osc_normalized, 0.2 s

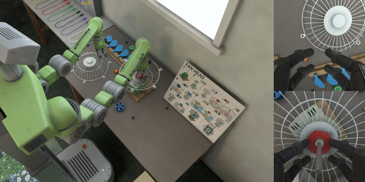R 645 -10 144, -1 0 -100, 56 83 -1, 37, tips 20 -27 146, 18 26 146, -18 26 147, -18 -26 147. L 545 279 159, 0 0 -100, 33 94 0, 20, tips 19 18 147, 18 -18 146, -18 -18 147, -18 18 147. Base. Camera 35 -659 1350, 35 40 -84, 75 -66 0

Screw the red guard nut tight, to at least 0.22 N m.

[0.001, -0.001, 0.028, 0.000, 0.000, 0.000, 0.40, 0.000, 0.000, 0.000, 0.000, 0.000, 0.000, 0.000, 0.000, 0.000, 0.000, 0.000, 0.000, 0.000, 0.000, 0.000, 0.000, 0.000, 0.000, 0.68, 0.000, 0.000, 0.000, 0.000, 0.000, 0.000, 0.000, 0.000, 0.000, 0.000, 0.000, 0.000, 0.000, 0.000, 0.000]
